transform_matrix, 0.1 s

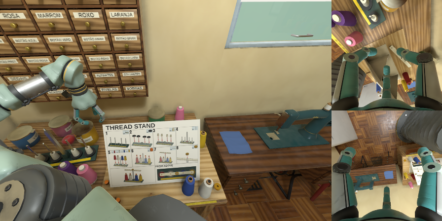R 336 -337 1405, 0 0 -100, 0 100 0, 142, tips 0 -82 147, 71 41 147, -71 41 147. L 284 576 1105, 6 4 -100, 69 73 7, 52, tips 0 34 146, 29 -17 147, -30 -17 146. Base. Camera 93 49 1536, 63 43 -65, 57 -82 0
right matrix: -1.000 0.000 -0.003 0.336 0.000 1.000 -0.002 -0.337 0.003 -0.002 -1.000 1.405; gripper: 0.142; thumb: 0.000 -0.082 0.147; index: 0.071 0.041 0.147; middle: -0.071 0.041 0.147
left matrix: -0.726 0.685 0.055 0.284 0.687 0.725 0.040 0.576 -0.013 0.067 -0.998 1.105; gripper: 0.052; thumb: 0.000 0.034 0.146; index: 0.029 -0.017 0.147; middle: -0.030 -0.017 0.146
base: 0.000 0.000 0.000

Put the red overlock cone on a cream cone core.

left matrix: -0.722 0.690 0.054 0.333 0.692 0.722 0.028 0.527 -0.020 0.058 -0.998 1.090; index: 0.030 -0.017 0.147
